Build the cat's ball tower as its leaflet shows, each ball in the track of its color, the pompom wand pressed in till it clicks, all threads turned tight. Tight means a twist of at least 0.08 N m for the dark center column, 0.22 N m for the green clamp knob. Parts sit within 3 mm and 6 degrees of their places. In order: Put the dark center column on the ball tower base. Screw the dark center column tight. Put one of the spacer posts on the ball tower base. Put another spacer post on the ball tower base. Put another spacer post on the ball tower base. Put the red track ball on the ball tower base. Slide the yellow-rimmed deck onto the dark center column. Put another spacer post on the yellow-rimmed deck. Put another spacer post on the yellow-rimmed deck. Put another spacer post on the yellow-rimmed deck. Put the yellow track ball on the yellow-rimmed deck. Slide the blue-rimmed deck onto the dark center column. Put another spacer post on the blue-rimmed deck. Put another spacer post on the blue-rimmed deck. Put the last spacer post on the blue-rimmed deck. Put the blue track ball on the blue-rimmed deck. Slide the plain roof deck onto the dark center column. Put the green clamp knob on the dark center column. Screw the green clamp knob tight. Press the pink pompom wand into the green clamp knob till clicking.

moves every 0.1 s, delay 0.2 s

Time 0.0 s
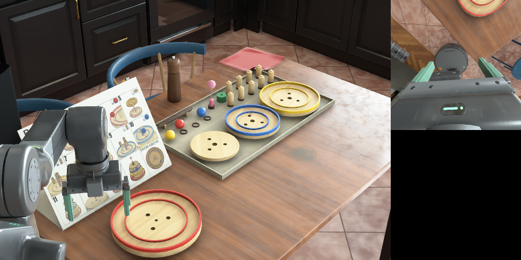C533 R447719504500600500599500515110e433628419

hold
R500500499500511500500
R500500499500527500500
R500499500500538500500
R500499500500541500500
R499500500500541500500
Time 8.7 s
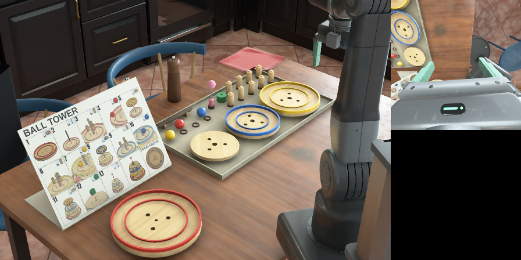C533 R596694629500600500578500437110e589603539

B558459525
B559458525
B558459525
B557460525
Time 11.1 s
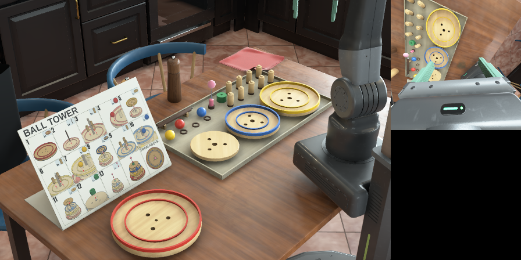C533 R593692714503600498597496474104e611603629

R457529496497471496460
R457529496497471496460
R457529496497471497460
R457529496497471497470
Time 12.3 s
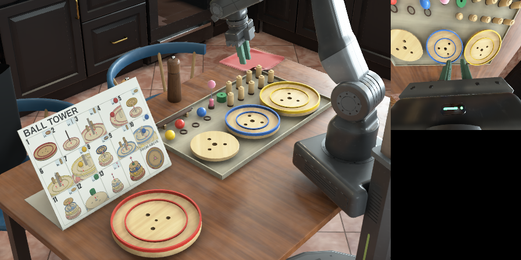C533 R538729708522597503548487587021e575614652

R458528497497471497500
R458528497498472497500
R457528497498472497500
R457528497497471497500
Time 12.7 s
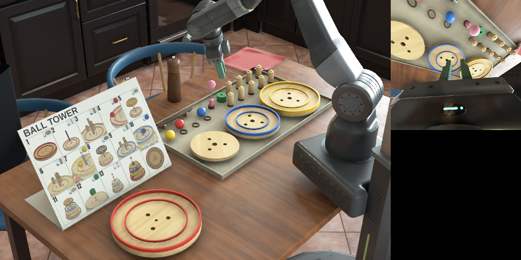C533 R519742707525596509506489599021e558623654

R457528497497471497500
R458528497497471497500
R458528497498471497500
R458528497498472498500
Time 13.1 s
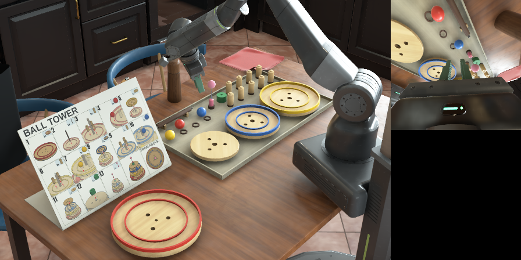C533 R500754706525595516463494593021e542636655

R461526497498474498500
R473523498498482498500
R487518499499491499500
R496510500500496501500
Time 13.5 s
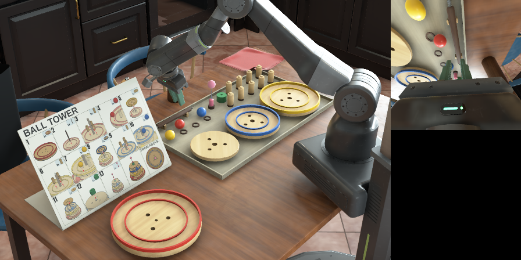C533 R482766704522595522430500572021e530649653

hold
hold
hold
hold
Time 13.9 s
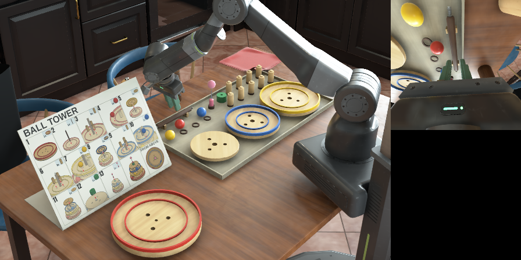C533 R480771704521595523426500567021e527654653

hold
R502498499
hold
R502498500
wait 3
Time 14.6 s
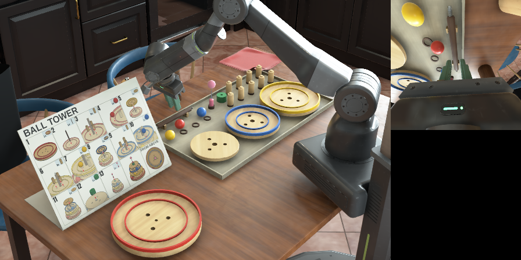C533 R481770704521595523426500568021e527654653

R503512500
R505525500500501500500
R504526500
R502518500500500500500
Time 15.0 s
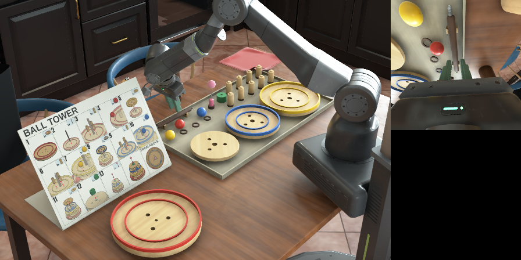C533 R481774704521595523426500568021e526654654

R501509499
hold
hold
R501499500500500500479
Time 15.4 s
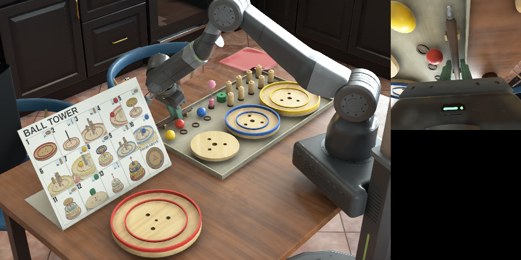C533 R482781704521595523427500568021e524660655

hold
hold
hold
hold
hold
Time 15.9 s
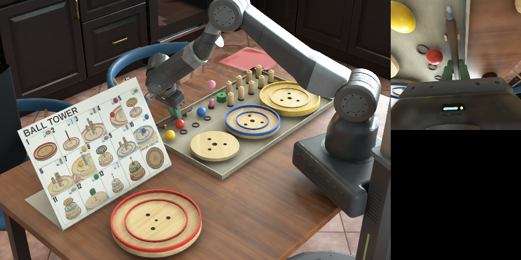C533 R482781704521595523427500568015e524660655

R501497499
R501485499
R501472499499500500500
R502460497494498499500
R503457493490496498500
